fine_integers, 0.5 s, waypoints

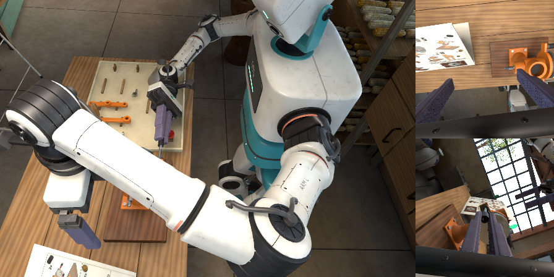R 384 80 159, 2 100 0, 50 -1 86, 14. L 470 350 311, 0 0 -100, 4 -100 0, 128. Base. Camera 305 577 835, -6 -59 -80, -100 2 6
38411,7998,15937,-5376,-19247,-19357,1438,47025,35036,31064,-31381,-623,48,12800,0,0,0

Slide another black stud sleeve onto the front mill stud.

38415,12148,15957,-5394,-19248,-19347,0,47030,35041,31060,-31384,-624,48,12800,0,0,0
